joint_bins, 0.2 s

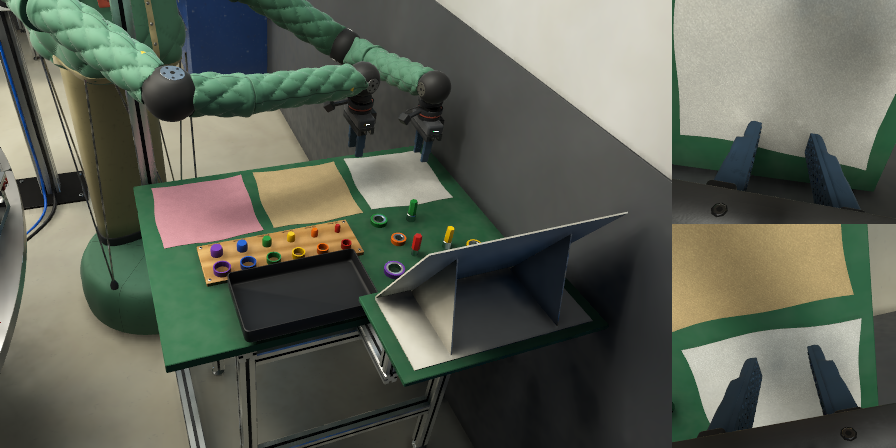R joints 77 -13 -95 74 78 -84 15, 645 413 888, 0 0 -100, -96 30 0, 42. L joints 24 53 -16 94 56 -103 83, 734 588 861, 0 0 -100, -94 34 0, 40. Torso joints 726. Base. Camera 1679 -519 1771, -58 50 -64, 60 80 7

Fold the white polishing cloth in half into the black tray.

127 126 127 124 128 129 128 97 128 131 124 125 131 134 127 93 128 128 128 128
